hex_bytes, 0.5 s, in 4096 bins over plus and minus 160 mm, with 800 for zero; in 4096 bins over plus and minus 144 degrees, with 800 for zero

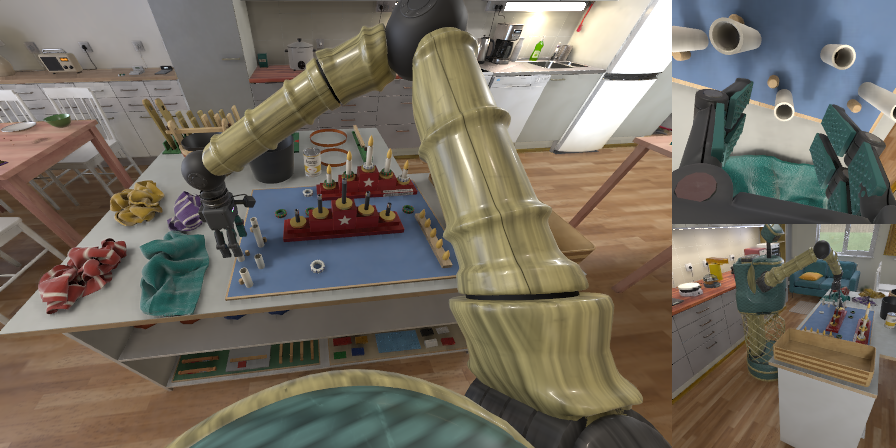R -289 505 466, 0 100 0, 11 0 -99, 66. Base. Head -20 43. Camera 592, 0 68 73, 100 0 0

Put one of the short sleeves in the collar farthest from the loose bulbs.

8047FD93C8008008006A1800800800800800
